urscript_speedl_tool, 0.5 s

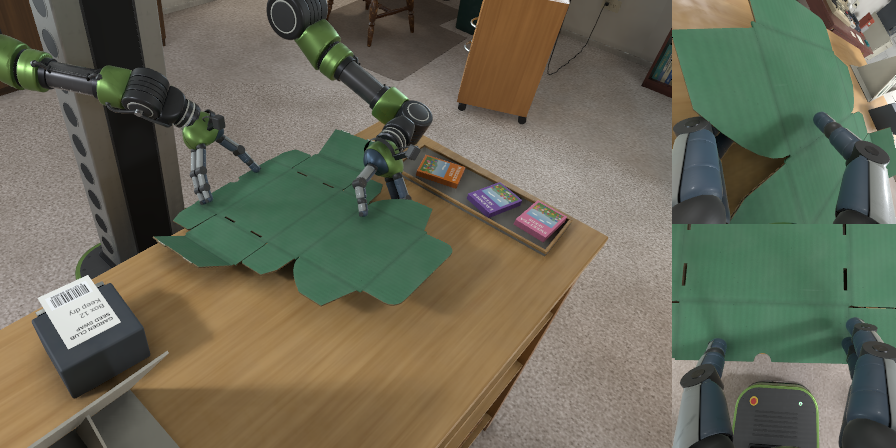R -157 729 888, 52 74 -43, -58 -6 -81, 126, tips 0 -75 146, 12 74 147, -12 73 147. L 147 697 776, -4 50 -86, -81 -52 -26, 66, tips 0 42 146, 12 -41 147, -12 -41 146. Base. Camera 746, 6 68 73, 100 -9 0

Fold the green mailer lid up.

speedl(in_tool([0.059, 0.025, 0.044, 0.06, 0.61, -0.06]), a=5) # right
rq_move(0) # right
set_thumb([0.000, 0.000, 0.000]) # right
set_index([0.000, 0.000, 0.000]) # right
set_middle([0.000, 0.004, -0.003]) # right
speedl(in_tool([0.000, 0.000, 0.000, 0.00, 0.00, 0.00]), a=5) # left
rq_move(121) # left
set_thumb([0.000, 0.000, 0.000]) # left
set_index([0.000, 0.000, 0.000]) # left
set_middle([0.000, 0.000, 0.000]) # left
set_base([0.000, 0.000, 0.000])
